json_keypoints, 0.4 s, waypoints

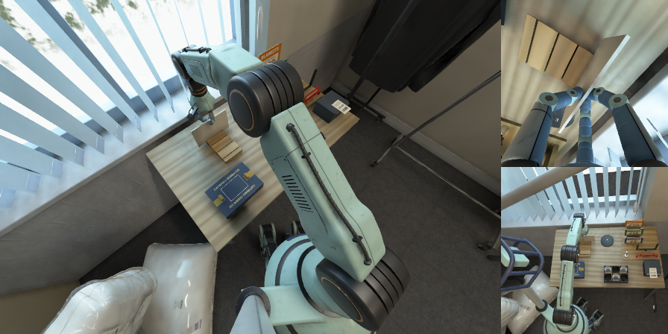R 530 347 120, -1 -1 -100, 79 61 -2, 3, tips 0 -11 147, 6 6 146, -7 6 146. Base. Camera 35 206 690, 42 -3 -91, -7 -100 0
{"arm": {"points": [531.2, 348.8, 240.5, 520.5, 340.4, 120.7, 538.9, 354.6, 120.3], "thumb": [0.0, -10.8, 147.0], "index": [6.4, 5.8, 146.4], "middle": [-7.2, 5.9, 145.8]}, "base": [0.0, 0.0, 0.000]}

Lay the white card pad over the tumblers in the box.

{"arm": {"points": [528.1, 345.0, 272.3, 520.8, 337.5, 152.3, 536.6, 349.7, 152.3], "thumb": [0.0, -2.3, 143.3], "index": [-0.5, -0.4, 141.9], "middle": [-1.5, 1.0, 142.7]}, "base": [0.1, 0.0, 0.000]}
